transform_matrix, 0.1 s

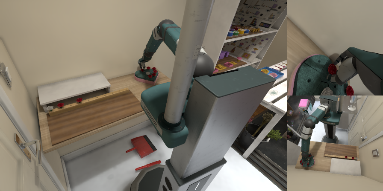R 772 -115 69, 1 -15 -99, 100 3 0, 24, tips 15 20 124, 15 74 125, 7 44 70. Base. Camera -331 417 734, 70 -36 -61, -41 -91 6
matrix: -0.032 0.999 0.005 0.772 0.988 0.032 -0.154 -0.115 -0.154 0.000 -0.988 0.069; gripper: 0.024; thumb: 0.015 0.020 0.124; index: 0.015 0.074 0.125; middle: 0.007 0.044 0.070
base: 0.000 0.000 0.000

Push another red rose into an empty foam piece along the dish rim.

matrix: -0.033 0.999 0.006 0.772 0.988 0.034 -0.152 -0.115 -0.152 0.001 -0.988 0.069; gripper: 0.026; thumb: 0.015 0.019 0.124; middle: 0.006 0.044 0.073
